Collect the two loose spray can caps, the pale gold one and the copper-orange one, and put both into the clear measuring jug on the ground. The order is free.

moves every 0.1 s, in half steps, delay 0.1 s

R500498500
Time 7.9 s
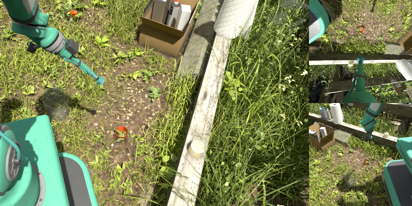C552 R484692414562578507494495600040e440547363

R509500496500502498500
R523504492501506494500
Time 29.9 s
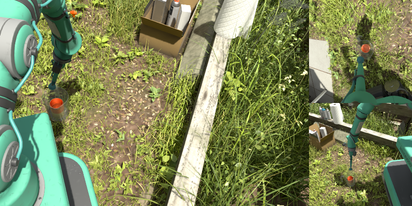C552 R427750448468595505594532487040e449594397

R500498500500498502500
hold
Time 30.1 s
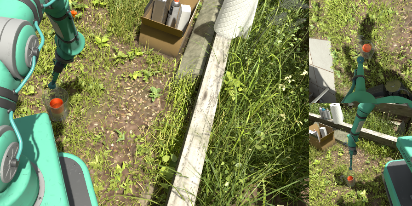C552 R427749448466594505593534487040e450594397

R500498500500500500500
hold
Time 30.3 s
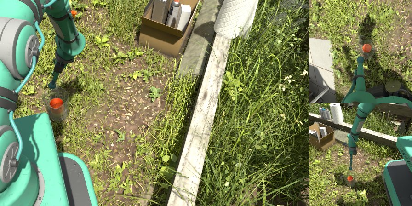C552 R427749448466594505593535488040e450594397

hold
hold
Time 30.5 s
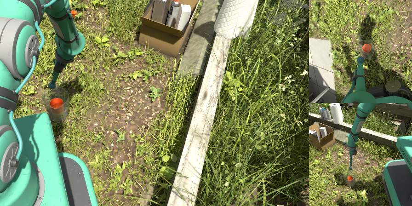C552 R427749449466594505593535487040e450594397

hold
hold
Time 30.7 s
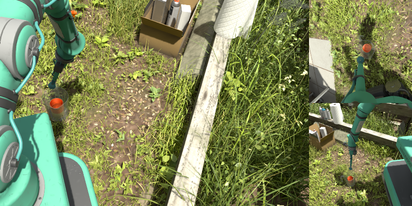C552 R427749449466594505593534487040e450594397

hold
hold
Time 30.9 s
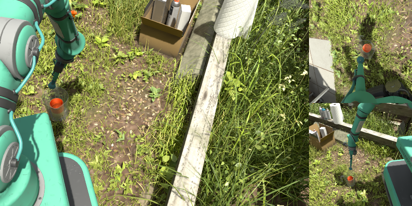C552 R427749449466594505593534487040e450594397

hold
hold
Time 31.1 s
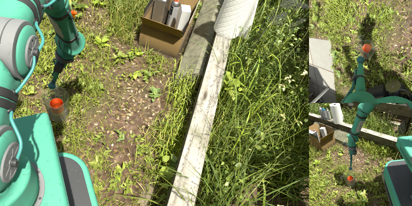C552 R427749449466594505593534487040e450594397

done
